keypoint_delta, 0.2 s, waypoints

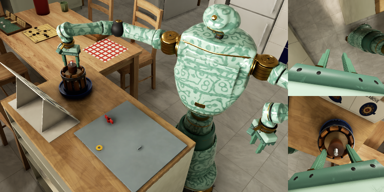R -382 845 1210, 0 100 0, -99 0 12, 62. L 522 884 685, -1 100 0, -19 0 98, 40. Base. Camera 1033, 2 66 75, 100 -4 0

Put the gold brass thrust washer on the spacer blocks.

R507471482 L500500500 B500500500
